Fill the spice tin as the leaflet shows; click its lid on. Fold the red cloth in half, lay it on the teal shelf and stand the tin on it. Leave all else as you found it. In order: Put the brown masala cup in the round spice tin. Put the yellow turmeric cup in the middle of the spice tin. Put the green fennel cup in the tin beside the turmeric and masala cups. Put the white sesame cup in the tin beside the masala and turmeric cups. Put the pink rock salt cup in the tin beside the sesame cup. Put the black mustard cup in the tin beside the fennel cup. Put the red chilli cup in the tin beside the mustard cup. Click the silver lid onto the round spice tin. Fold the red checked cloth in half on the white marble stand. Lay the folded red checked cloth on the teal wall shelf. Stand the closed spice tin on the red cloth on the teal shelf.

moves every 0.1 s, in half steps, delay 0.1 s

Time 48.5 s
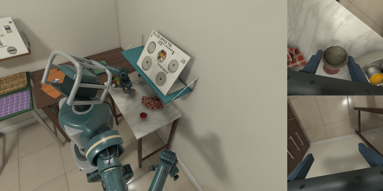C548 R536721315515599509449500586110e490669245 L463746486501600500422501563061e390677492

L415486586501470502500
L414496584501470502500
L419500580503474501500
L430500568502478499500
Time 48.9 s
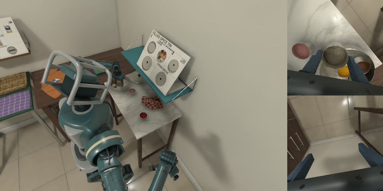C548 R536721315515599509449500586110e490669245 L444743505500600500410500544061e374672488

L449500549500482500500
L470500529500488500500
L487500513
hold
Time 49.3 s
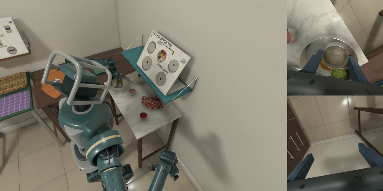C548 R536721315515599509449500586110e490669245 L435743514500600500406501534061e367670485

L500500500
hold
L503502501
L507508502
L511518503
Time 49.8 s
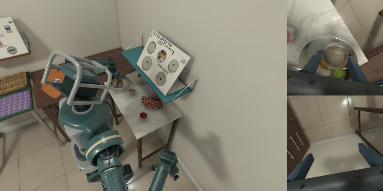C548 R536721315515599509449500586110e490669245 L435744514500600500406500534061e367670485

L509534501
L504546501
L500550500
L500548500
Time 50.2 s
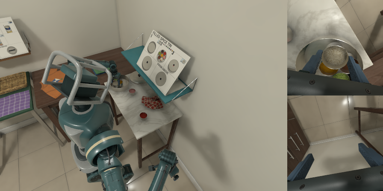C548 R536721315515599509449500586110e490669245 L436752514500600500406500534061e370672486

L500542500
L498532501
L496518499
L492508503
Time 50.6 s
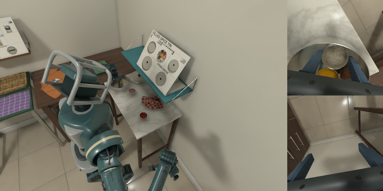C548 R536721315515599509449500586110e490669245 L436760514500600500406500534061e373674487

L491506503
L488508502
L490510501
L492510501501500502510
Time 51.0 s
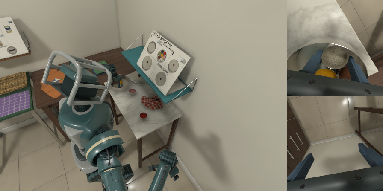C548 R536721314515599509449500586110e490669245 L435760515501600500406501534061e372674487

L494508500501500502506
hold
hold
hold
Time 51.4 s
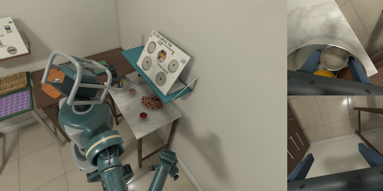C548 R536721315515599508449500586110e490669245 L434761515500600500406500534067e372674487

L500490500
L501476502
L502454499
L508440497500502500515
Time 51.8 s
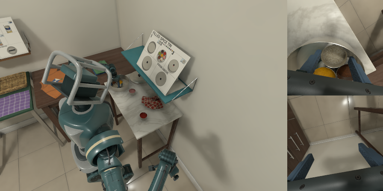C548 R536721315515599509449500586110e490669245 L434758515500600500406500534067e371673487

L532450487501518497500
L561474475503538497500
L584494468505552496500
L597508461506560494500e558516523
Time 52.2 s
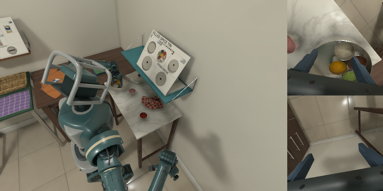C548 R536721315515599509449500586110e490669245 L443749511502600502414501551082e372672487

L604514459508564491500e566514522
L600512460508562491500
L589510464506554494500
L574510469504544494500
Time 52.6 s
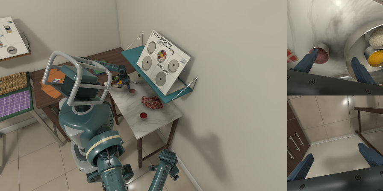C548 R536721315515599509449500586110e490669245 L465751502510599505447501585082e385676491

L550508479503530497500
L530504488503518497500
L515502493501510497500
hold
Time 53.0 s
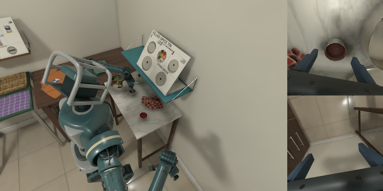C548 R536721315515599509449500586110e490669245 L475752498513599505465499594082e394679493

hold
hold
L499506503
L499514503500498500500
L501526502
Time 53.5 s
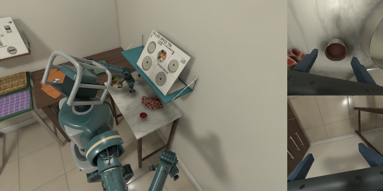C548 R536721315515599509449500586110e490669245 L475753499513599505466500594082e395679493

L501534504
L499530503
L499520503
L501512502
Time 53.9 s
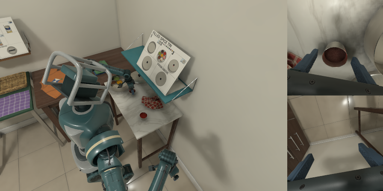C548 R536721315515599509449500586110e490669245 L475760499513599505465500594082e396681492

L500508500500500500475
hold
hold
hold
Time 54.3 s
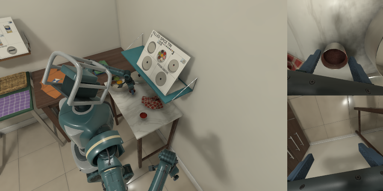C548 R536721315515599509449500586110e490669245 L475761499513599505465500594064e396682492

hold
hold
L500496500500500500496
L500486500
L500472500
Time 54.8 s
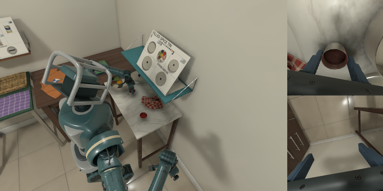C548 R536721315515599509449500586110e490669245 L475760499513599505465500594060e396681492

L497448499
L490430501500506500500
L473438513500528500500
L456456525500550500500
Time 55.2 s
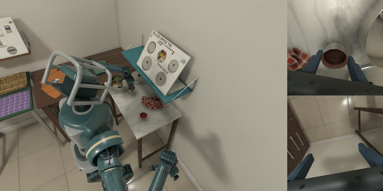C548 R536721315515599509449500586110e490669245 L473749499514599505469500595060e393678492

L448472534500562500500
L444484536500566500500
L444492536500568500500
L444496536502568499500
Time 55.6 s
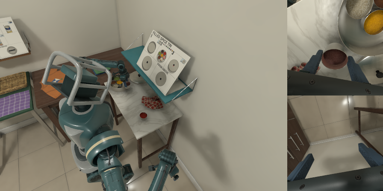C548 R536721315515599509449500586110e490669245 L462743507514599498515500599060e383675491

L448498534503564501500
L451500531501558502500
L465500522500542500500
L477500514500526500500
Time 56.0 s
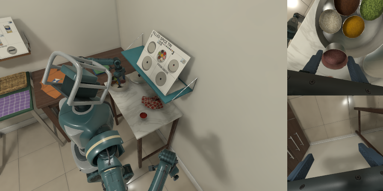C548 R536721315515599509449500586110e490669245 L451743513511599492557500582060e377674489

hold
L498500501500504500500
hold
hold
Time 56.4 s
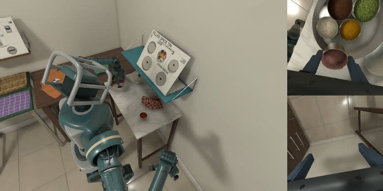C548 R536721315515599509449500586110e490669245 L449743515511599491563500577060e376673489

L506510504
L511520509
L508534506e515502506
L501546502e512500504
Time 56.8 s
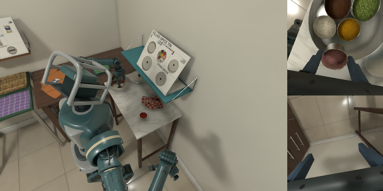C548 R536721315515599509449500586110e490669245 L451746516511599491563500577060e378674489

L498550501502500499500e511508503
L500550500e511514503
L500542500e511512503
L500532500e509504503
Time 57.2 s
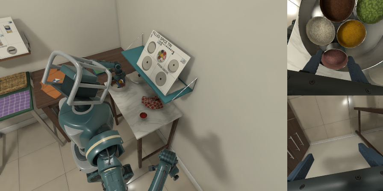C548 R536721315515599509449500586110e490669245 L451757516511599491563500577060e380676490

L497522499e504504501
L495512497
hold
L497508497499500503510
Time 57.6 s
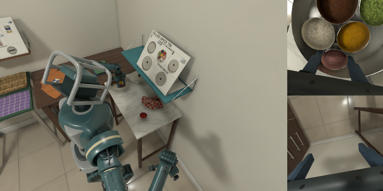C548 R536721314515599509449500586110e490669245 L450760516512599492563499577060e381677490

L497506497499500503507
hold
L498500501
L500498500
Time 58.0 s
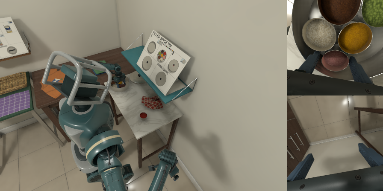C548 R536721315515599509449500586110e490669245 L450761515511599491563500577070e381677490

L500486500
L500470500
L503448501
L511434496499498496515
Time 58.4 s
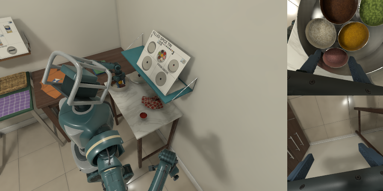C548 R536721315515599509449500586110e490669245 L450757515511599491563500577067e380676490

L549452482493490485500
L590482468487482475500
L615504459485476469500
L621510457484474465500
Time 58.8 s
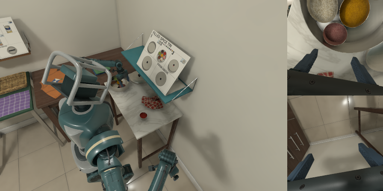C548 R536721315515599509449500586110e490669245 L463749511524596487556497583082e381675490

L621510457485474463500
L621508459486474465500e544518506
L621508459484476465500
L622506461486476465500
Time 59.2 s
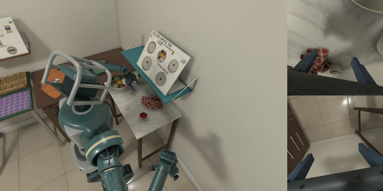C548 R536721315515599509449500586110e490669245 L490751501551584484538495593082e391680492

L621508466487478468500
L621508470489482472500
L621510476490484478500
L619510483495488485500e593530481
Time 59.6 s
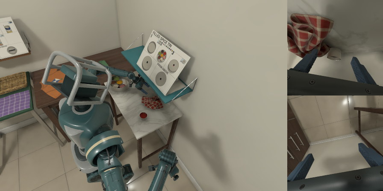C548 R536721315515599509449500586110e490669245 L516752493570569485523499597082e405688491

L610510488496492489500e595524476
L594508492499494492500e586524473
L565508497
L540504499499498498500
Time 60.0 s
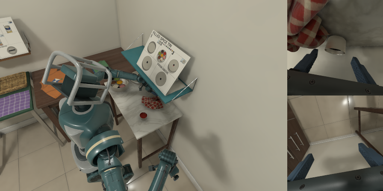C548 R536721315515599509449500586110e490669245 L539754490576564487517500599082e424694487

L517502501
hold
L500500500
hold
L502502499
L506512498
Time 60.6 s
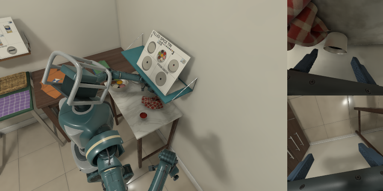C548 R536721315515599509449500586110e490669245 L542754490577563487516500599082e429696484

L509522495
L511526494
L511526494502502499500
L508518497
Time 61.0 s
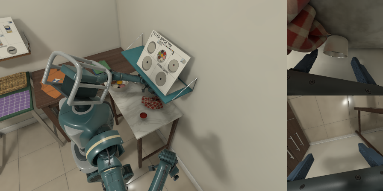C548 R536721315515599509449500586110e490669245 L544758490577563487517500599082e431699482

L504510499500500500475
hold
hold
hold
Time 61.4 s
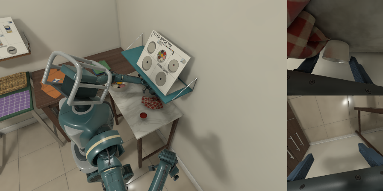C548 R536721315515599509449500586110e490669245 L545760489577563487517500598069e433701480

hold
hold
L499498503500500500495
L497488503
L492478507500496500500
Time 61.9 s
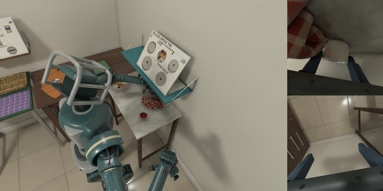C548 R536721315515599509449500586110e490669245 L545760489576563487517500598061e433701480

L466484524500488500500
L439496539500480500500
L428502543499478498500e437460534
L429502541499478498500e449452530
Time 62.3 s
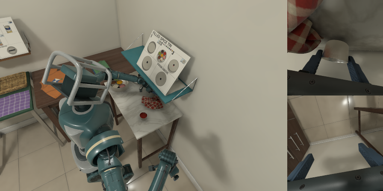C548 R536721315515599509449500586110e490669245 L536758496577563496506499600061e425696485

L432502536500478500500e451456523
L437502521498482501500e446484514
L444500508498486501500
L447498505501486502500
